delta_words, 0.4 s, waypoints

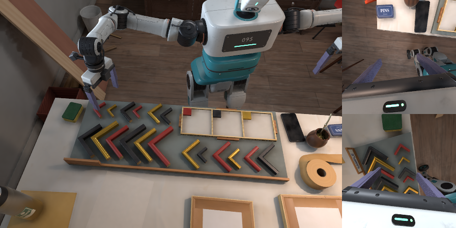R -283 793 584, -2 100 -6, 44 6 90, 128. L 705 764 705, 0 100 0, -99 0 -17, 128. Base. Camera 975, -1 85 53, 100 1 0

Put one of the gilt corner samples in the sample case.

R left 18 down 54 away 6 tipaway 3 cw 24 tipright 2 L right 0 tipaway 0
